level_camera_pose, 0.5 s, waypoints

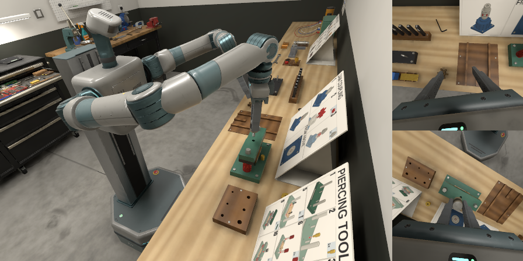R 162 442 607, 0 100 0, 12 0 99, 29. L 222 501 975, 42 90 -12, -26 0 -96, 91. Base. Camera 629, -6 59 80, 100 10 0
R541611402500600500512500599029 L555625494542590488474500404091 B500500500

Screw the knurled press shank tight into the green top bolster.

R541617405500600501503499600000 L555625494541590488473499404091
